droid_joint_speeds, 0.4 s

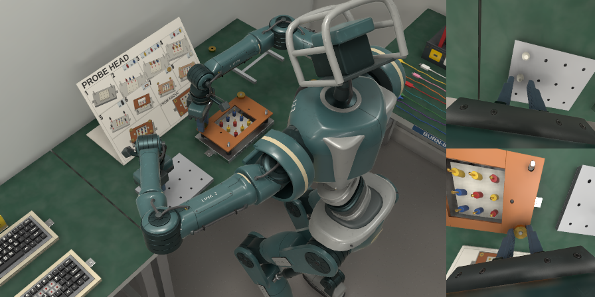R joints 91 -2 -95 78 -88 85 58, 428 96 74, 0 0 -100, -37 93 0, 25. L joints 110 80 -121 120 -92 79 -141, 361 360 53, 0 0 -100, 0 -100 0, 28. Torso joints 329. Base. Camera -385 871 1357, 43 -45 -78, -74 -68 -1

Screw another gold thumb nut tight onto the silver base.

[0.00, 0.00, -0.01, 0.01, -0.01, 0.00, 0.08, 1.00, 0.00, 0.00, 0.00, 0.00, 0.00, 0.00, 0.00, 0.74, 0.000, 0.000, 0.000, 0.000]
